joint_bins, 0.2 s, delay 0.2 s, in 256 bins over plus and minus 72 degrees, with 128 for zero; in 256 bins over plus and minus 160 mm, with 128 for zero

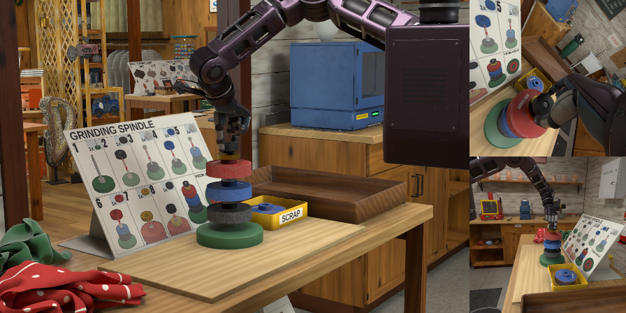R joints 121 5 -145 81 112 -81 142, 541 -130 1087, 0 0 -100, 4 -100 0, 26, tips 13 13 105, 14 65 106, 5 38 53, -8 35 47, -18 35 43. Torso joints 755. Base. Camera -282 1151 1325, 53 -83 -17, -85 -53 -2

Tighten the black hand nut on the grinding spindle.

128 128 128 128 128 128 128 123 128 125 128 128 130 128 128 127 132 128 127 131 128 128 130 128 128 128 128
